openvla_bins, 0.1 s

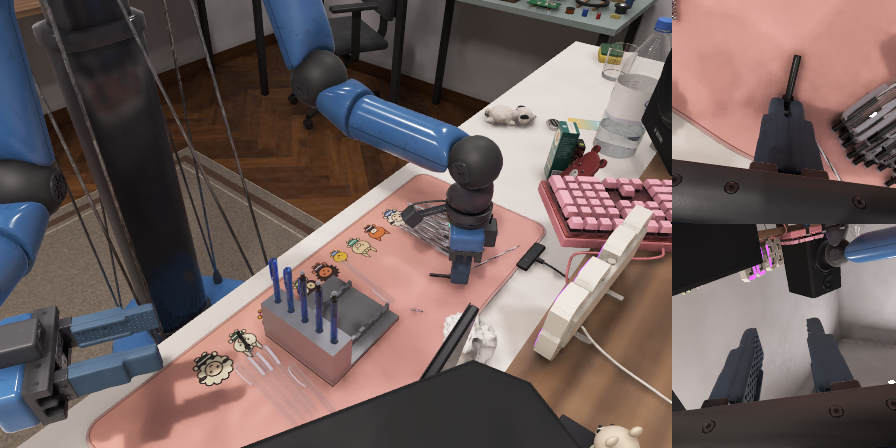R -182 109 475, 94 -21 26, -33 -61 72, 40. L 210 85 846, 6 77 63, 18 -63 76, 4. Base. Camera 1375, 1 -77 -64

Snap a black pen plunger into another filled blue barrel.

128 128 128 128 128 128 109 125 125 123 122 136 128 0 128 128 128
